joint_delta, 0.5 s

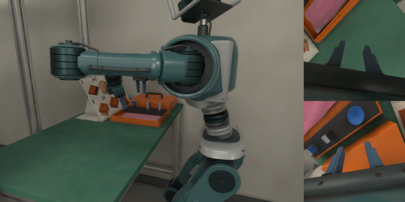R joints 94 71 -95 94 93 -90 -45, 445 -410 141, -3 3 -100, 92 -38 -4, 44. L joints 94 33 -95 115 -80 59 113, 374 -8 161, -5 -47 -88, -58 74 -35, 40. Torso joints 396. Base. Camera -37 785 389, 31 -92 -24, -95 -32 0

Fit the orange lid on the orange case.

R506551517472495479633500 B500500500
